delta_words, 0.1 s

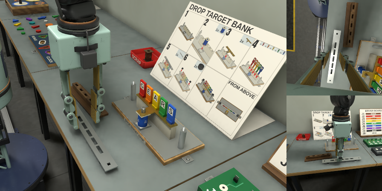R -131 450 588, -1 100 0, 86 0 52, 46. Base. Camera 506, 3 54 84, 100 -6 0

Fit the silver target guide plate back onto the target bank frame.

R down 4 near 1 B500500500
